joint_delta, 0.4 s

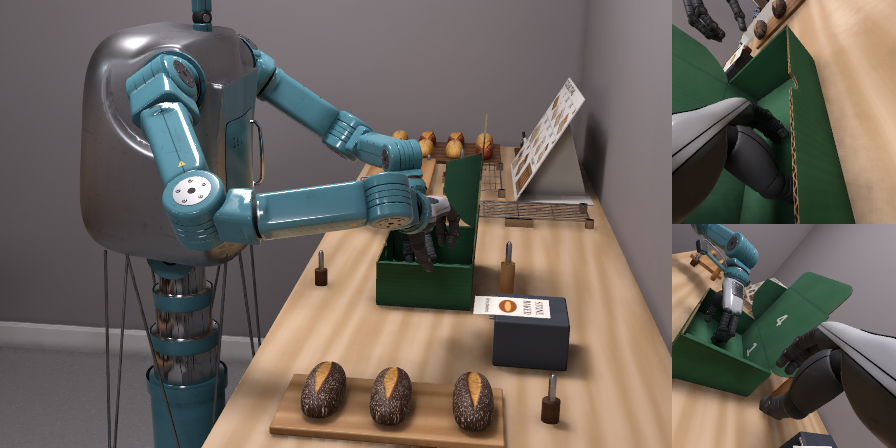R joints 42 53 -25 79 114 -66 -66, 537 -299 132, 19 41 -89, 40 80 45, 43, tips 15 16 125, 21 74 125, 4 74 125. L joints 60 14 -71 86 51 -58 -3, 490 -53 17, 7 2 -100, -40 92 -1, 64, tips 15 -6 124, 21 -85 125, 4 -86 125. Torso joints 317. Base. Camera 588 -1724 593, -15 95 -28, 99 15 0

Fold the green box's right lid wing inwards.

R597415511260538380346485t500507500i500492500m500492500 L491496495479498516488499t500499500i500499500m500499500 B500500500
